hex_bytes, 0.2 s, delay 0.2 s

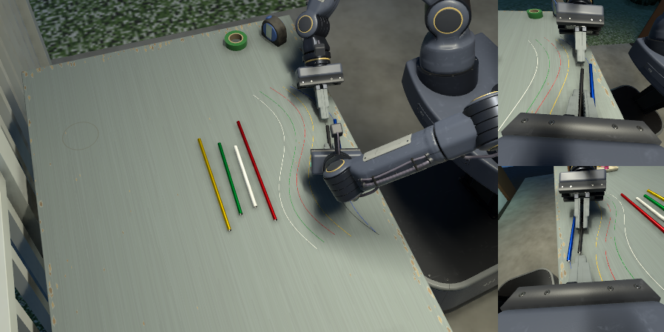R 168 1181 1036, 11 56 -82, -99 0 -14, 0. L 176 1181 928, -1 57 82, 100 0 1, 8. Camera 1196, -1 80 60, 100 2 0

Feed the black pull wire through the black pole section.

7FF8007FF800800800F77801800801800800800E47
